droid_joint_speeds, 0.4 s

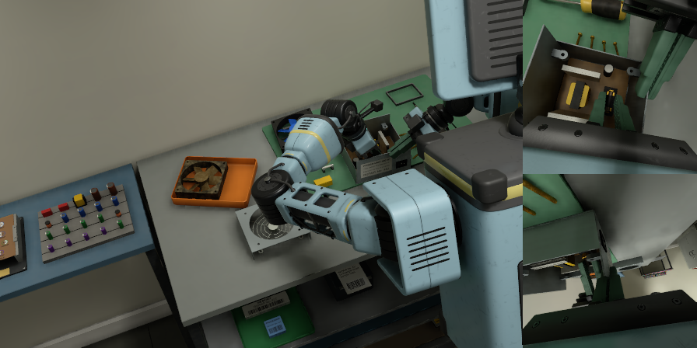R joints 88 26 -82 96 93 -40 -32, 481 68 92, 3 80 -60, -100 3 0, 2. L joints 87 36 -73 91 -90 69 -43, 523 96 59, -1 -50 -86, -100 3 0, 16. Torso joints 441. Base. Camera -572 575 1235, 69 -10 -71, -26 -96 -13

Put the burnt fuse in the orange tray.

[0.00, 0.00, 0.00, 0.00, 0.00, 0.00, 0.00, 1.00, 0.00, 0.00, 0.00, 0.00, 0.00, 0.00, 0.00, 1.00, 0.000, 0.000, 0.000, 0.000]
